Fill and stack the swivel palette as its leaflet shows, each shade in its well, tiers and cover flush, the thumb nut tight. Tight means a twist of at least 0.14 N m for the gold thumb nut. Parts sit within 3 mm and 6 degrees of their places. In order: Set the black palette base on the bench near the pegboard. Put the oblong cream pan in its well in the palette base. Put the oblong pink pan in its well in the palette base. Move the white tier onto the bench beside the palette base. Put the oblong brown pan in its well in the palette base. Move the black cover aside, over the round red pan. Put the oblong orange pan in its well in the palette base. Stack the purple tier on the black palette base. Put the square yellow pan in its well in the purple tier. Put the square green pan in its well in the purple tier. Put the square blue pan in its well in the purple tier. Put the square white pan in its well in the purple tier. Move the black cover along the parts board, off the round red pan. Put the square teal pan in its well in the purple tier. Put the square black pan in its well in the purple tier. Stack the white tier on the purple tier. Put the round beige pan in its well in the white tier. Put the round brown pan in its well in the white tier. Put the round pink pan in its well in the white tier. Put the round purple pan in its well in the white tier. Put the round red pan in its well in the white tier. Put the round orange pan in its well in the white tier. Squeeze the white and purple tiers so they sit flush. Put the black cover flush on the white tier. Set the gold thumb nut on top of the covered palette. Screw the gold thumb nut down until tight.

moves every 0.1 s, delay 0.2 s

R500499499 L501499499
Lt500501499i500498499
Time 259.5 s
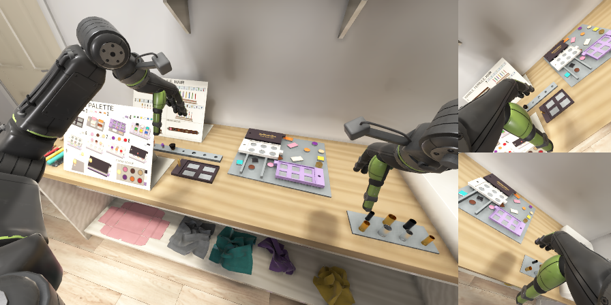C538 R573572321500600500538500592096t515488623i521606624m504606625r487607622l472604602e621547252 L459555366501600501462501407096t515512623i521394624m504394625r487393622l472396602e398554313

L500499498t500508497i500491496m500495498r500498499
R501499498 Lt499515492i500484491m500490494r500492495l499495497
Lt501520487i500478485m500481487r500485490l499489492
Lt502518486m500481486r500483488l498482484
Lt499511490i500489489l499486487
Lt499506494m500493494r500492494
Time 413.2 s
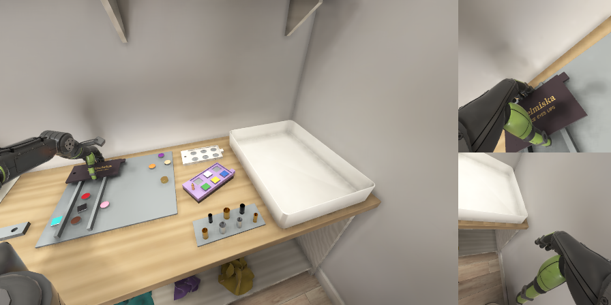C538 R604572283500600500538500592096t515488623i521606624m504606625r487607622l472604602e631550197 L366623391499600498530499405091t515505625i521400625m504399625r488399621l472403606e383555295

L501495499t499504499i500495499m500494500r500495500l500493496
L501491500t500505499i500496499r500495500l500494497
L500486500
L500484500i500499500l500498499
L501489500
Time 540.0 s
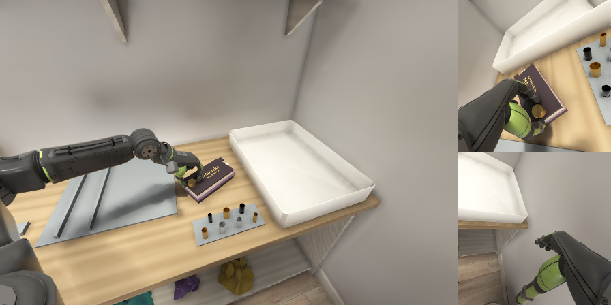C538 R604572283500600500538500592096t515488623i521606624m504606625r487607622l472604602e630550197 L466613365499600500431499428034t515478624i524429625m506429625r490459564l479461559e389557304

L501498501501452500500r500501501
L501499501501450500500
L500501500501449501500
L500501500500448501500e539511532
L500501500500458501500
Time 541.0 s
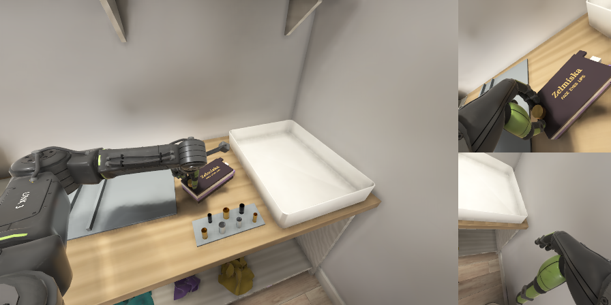C538 R604572283500600500538500592096t515488623i521606624m504606625r487607622l472604602e630549197 L466613365500600501553501415034t515478624i524429625m506429625r490460566l478461559e407563320

hold
Lt500496500m500504500
Lt500496500i500505500m500504500
Li500505500m500504500
Lt500497500i500500499m500504500
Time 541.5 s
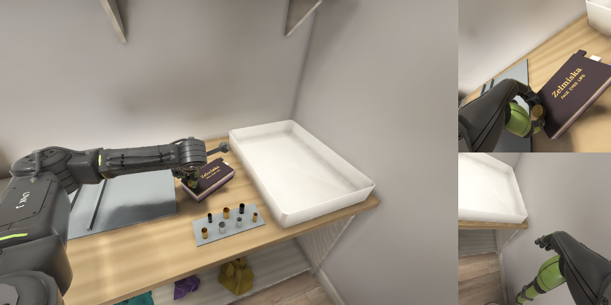C538 R604572283500600500538500592096t515488623i521606624m504606625r487607622l472604602e630549197 L466614365499600501553501415026t515474624i524433625m506433625r490460566l478461559e407563320

Lt500501500i500499499m500504500
Lt500495499i499504499m500501499
Lt501489497i499509499m500504498r500500497l500500498
Lt501487497l501500497
L500499499500506500500m499505498r500500497
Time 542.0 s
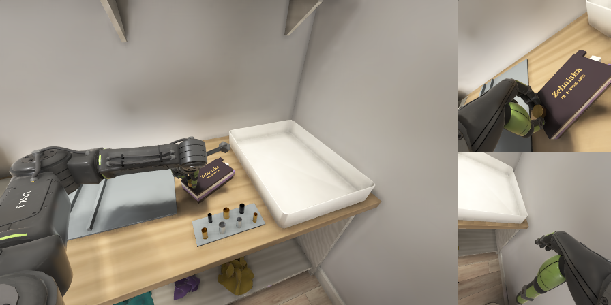C538 R604572283500600500538500592096t515488623i521606624m504606625r487607622l472604602e630549197 L466614365499600501553501415022t515473624i524435625m507436625r490460566l478461559e407563320

L500499500500521500500r500500497l501499497
L499500500500536499500r500500497
L499500500499546499500t501489497l500500498e466487473
L499499499499550499500t501488497r500500497l500500498
L499500499500549499500t501486496i499508497m500505498l500500498
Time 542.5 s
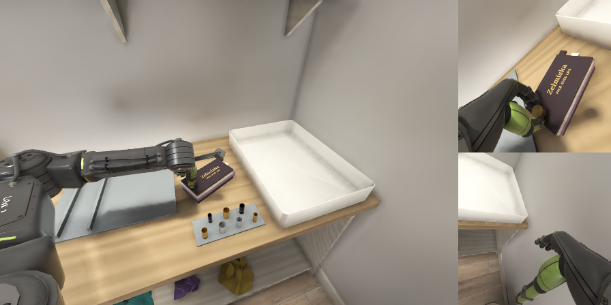C538 R604572283500600500538500592096t515488623i521606624m504606625r487607622l472604602e630550197 L467614365500600501518501402020t515471624i524436626m506436624r490460561l479460555e401562316

L500500499500544499500t501485496i498510497m500506498r500499497l500499498
L500499500500531499500t501484495l500499498
L500499500500519499500
L500500500500514499500t501487496i499509497m501505498r500499499l500499499
L500500500500512499500l500499499
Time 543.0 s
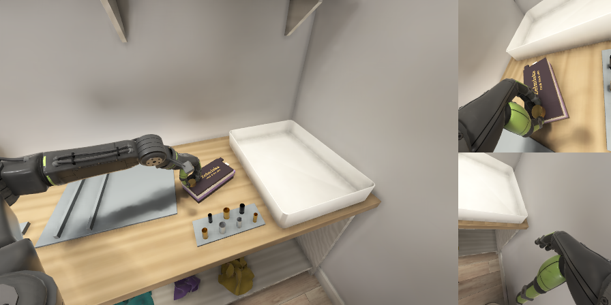C538 R604572283500600500538500592096t515488623i521606624m504606625r487607622l472604602e630550197 L467614365500600500447500415020t515471624i524436626m506436624r490459557l478459552e390557305

L500499499500512500500t501489497i499507498m500504499
L500499499499512500500r499499499
L500500499499512500500
L500500499500512500500r499499499
L500500499500517500500
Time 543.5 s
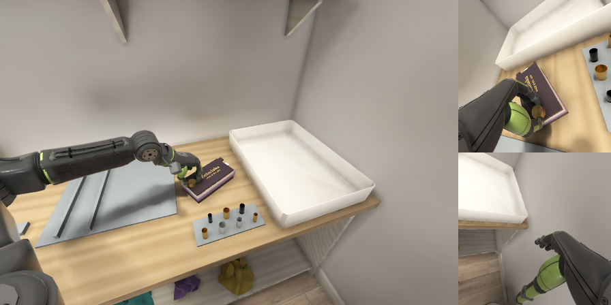C538 R604572283500600500538500592096t515488623i521606624m504606625r487607622l472604602e630549197 L467614365501600500429500430020t515471624i524436625m506436625r490458556l478458551e389557304

L500500500500527500500
L500500500500534499500i499508498r500499500
L500500500500539499500t501486496i499509497
L500500500499545500500t501485496i498510497m500505498e521505522
L500500499499549500500t501484495i498510497m500506498
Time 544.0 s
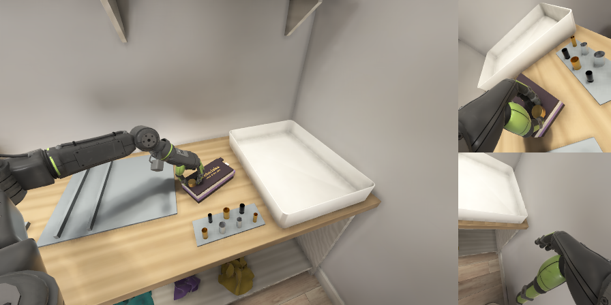C538 R604572283500600500538500592096t515488623i521606624m504606625r487607622l472604602e630550197 L467614366501600500405501468020t515471624i524436625m506436625r490457556l478458551e391558306

L500499500500552500500
L500499500500553499500
L500499499500554500500e545503530
L500499499500546500500
L500499499500525501500
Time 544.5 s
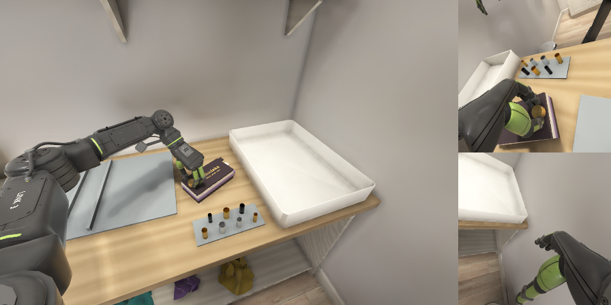C538 R604572283500600500538500592096t515488623i521606624m504606625r487607622l472604602e630549197 L467614365501600499417502556020t515471624i524436625m506437625r490457556l478458551e406562320

L500499499500508501500
hold
Lt501486496i499509497m501504498
Lt500491498i499505498m500502499
L499499500500498500500t500498500i500501500m500501500
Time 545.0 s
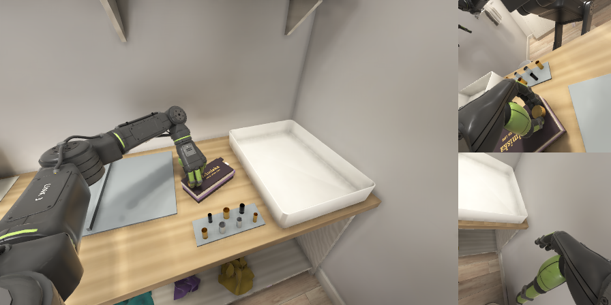C538 R603572283500600500538500592096t515488623i521606624m504606625r487607622l472604602e630549197 L467614365500600498440501580020t515472624i524436625m506437625r490457556l478458551e417562326

L498498500500490500500t500502500i500498500m499499500
L498498499501472500500t500504500i500496500m500497500
L498497499501456500500t500505500i500494500m500494500r500501501l500501501e460496476
L498497499501449500500t500505500i500494500m500494500r500500503
L499498499501448500500t500502500i500497500m500496500r500501504l501502505
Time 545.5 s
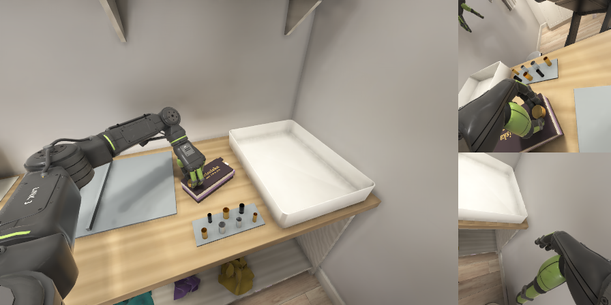C538 R603572283500600500538500592096t515488623i521606624m504606625r487607622l472604602e630549197 L466613365500600499420501560026t515475624i524433625m506434625r490457556l478458551e412562323

L500499498501448500500r500503505l501501503
L500498498501450499500r500502506l501501506
L500498498501455499500r500500504
L500498499501460499500r500499503l500501504
L501498499501463499500r500500502l500500502
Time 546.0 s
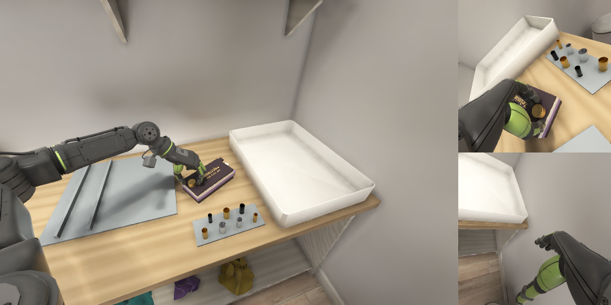C538 R604572283500600500538500592096t515488623i521606624m504606625r487607622l472604602e630550197 L466613365500600500402500480033t515478624i524429625m506429625r490460562l478460555e393559308

L501499499500463500500
L501499499500463500500
L500499499501461500500
L500498500501458500500
L501499500501455500500
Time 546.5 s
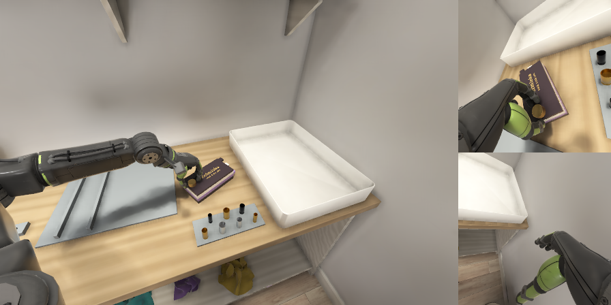C538 R604572283500600500538500592096t515488623i521606624m504606625r487607622l472604602e630550197 L466613365501600500438501421033t515477624i524429625m506429625r490460566l478461559e388557303

L501500500501452500500
L501501500500450501500
L500501500500448501500e538507533
L500501500500458501500
L500500500500478501500
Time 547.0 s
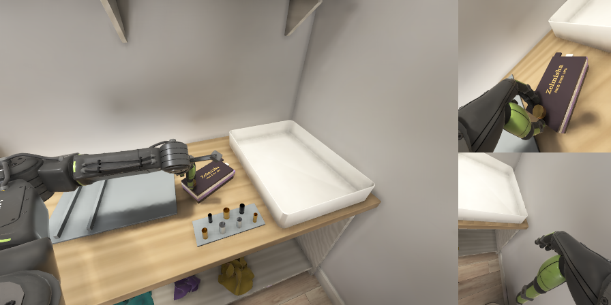C538 R604572283500600500538500592096t515488623i521606624m504606625r487607622l472604602e630550197 L467613365501600502526502403033t515477624i524429625m506429625r490460566l478461559e398562313

L499500499499493501500
hold
L500499499
Lt500496500i500505500m501504500
hold
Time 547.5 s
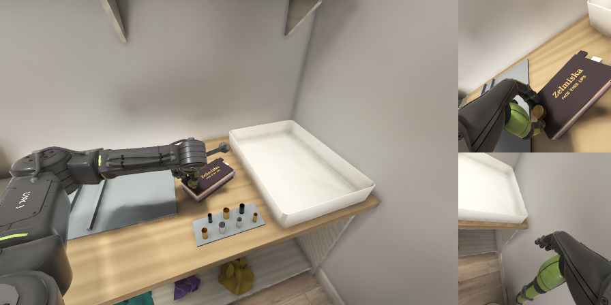C538 R604572283500600500538500592096t515488623i521606624m504606625r487607622l472604602e630550197 L466614365499600502553502415033t515477624i524429625m506429625r490460566l478461559e407563320

Lt500496500i500505500m500504500
L499499499t500496500i500505500m500504500
Li500505500m500504500
Lt500501500i500501500m500504500
Lt500499500i499503499m500501500
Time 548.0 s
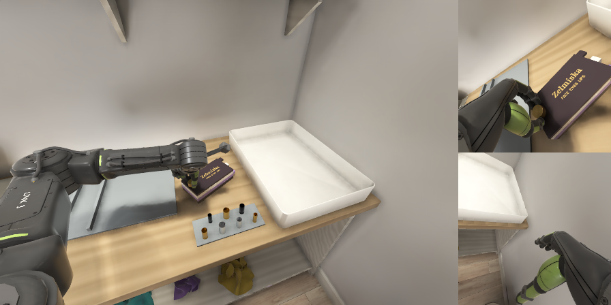C538 R604572283500600500538500592096t515488623i521606624m504606625r487607622l472604602e630550197 L467614365499600502553502415024t515473624i524434626m506434625r490460566l478461559e407563320

Lt501491498i499505498m500502499r500500499l501500499
Lt502485496i499508498m500505498r500500497l501500497
Lt501485496i499508498
L500499499500507500500t501485496i498509498m500506498r500500497
L500499500500521500500i498510497r500500497l501500498
L499500500500536499500t501489497i499509498m500505498l501500498
L499500500500547499500i499508498r500500497l500500498
